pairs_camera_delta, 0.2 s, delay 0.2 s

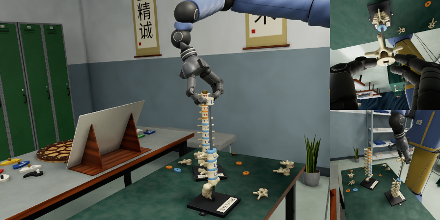R 168 -34 1113, 41 90 -12, 77 -27 58, 35, tips 0 -30 159, 15 31 160, -15 24 159. Base. Camera 596, -7 -98 -18

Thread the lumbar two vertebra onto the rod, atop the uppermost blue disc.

position x=+2 y=+33 z=+6 rotation rx=+0.0 ry=+0.0 rz=+0.1 grip=-15 thumb thumb_x=+0 thumb_y=+5 thumb_z=-1 index index_x=+0 index_y=-7 index_z=-2 middle middle_x=+0 middle_y=+0 middle_z=+0 | base forward=+0 left=+0 turn_left=+0.0
